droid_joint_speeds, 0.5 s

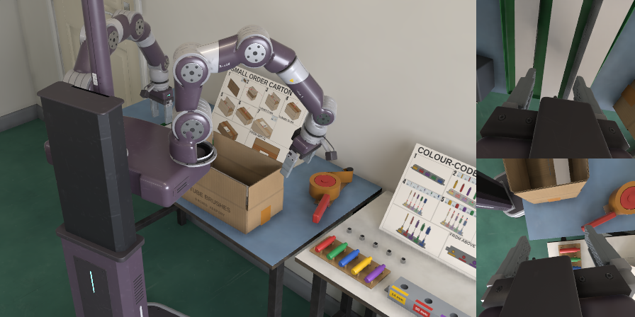R joints 56 2 60 80 18 55 -146, 276 -406 1032, 7 35 -93, 98 -21 -1, 94. L joints 9 43 41 62 0 36 -22, 507 256 902, -1 0 -100, -23 -97 0, 65. Torso joints 804. Base. Camera -1112 -998 2014, 73 42 -54, 50 -87 0

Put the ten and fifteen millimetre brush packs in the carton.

[0.00, 0.00, 0.00, 0.00, 0.00, 0.00, 0.00, 0.00, 0.00, 0.47, -0.03, -0.27, -0.02, -0.17, 0.02, 0.31, 0.000, 0.000, 0.000, 0.000]
